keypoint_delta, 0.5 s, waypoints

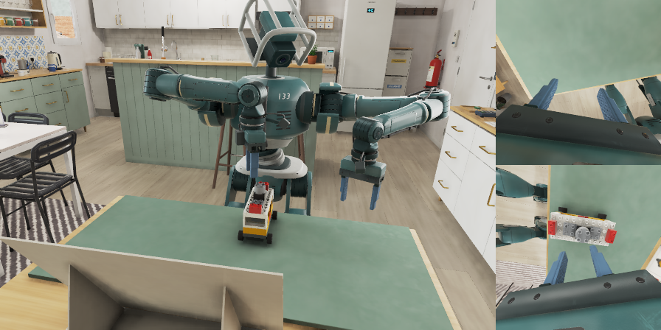R 15 350 858, 1 100 -1, 20 -1 -98, 43. L 320 438 850, 1 100 1, -79 0 61, 75. Base. Camera 546, 0 36 93, 100 -1 0

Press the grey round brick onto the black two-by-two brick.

R391480553500500501500500501 L500500500 B500500500
